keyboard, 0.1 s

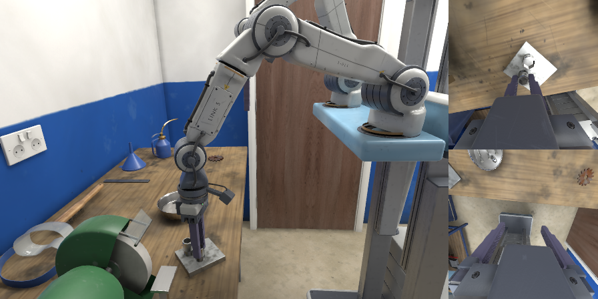R 73 158 943, 0 100 0, 10 0 99, 80. L -82 433 539, 0 100 0, 24 0 97, 23. Camera 1379, -2 32 95, 100 5 0

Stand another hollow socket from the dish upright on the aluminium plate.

L> z15
